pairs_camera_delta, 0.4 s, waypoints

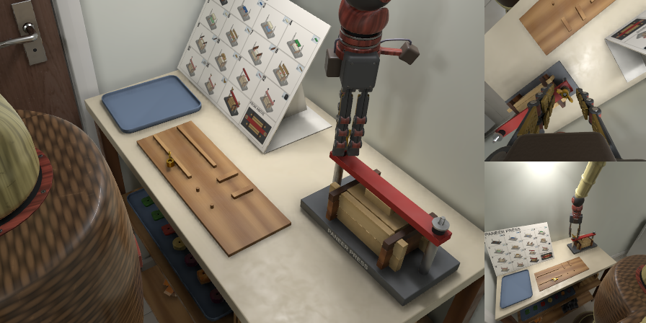R 181 -47 918, 0 76 65, 0 -65 76, 48. Camera 732, 0 -75 -66

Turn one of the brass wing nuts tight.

position x=-1 y=+0 z=+0 rotation rx=+0.4 ry=-12.8 rz=-11.0
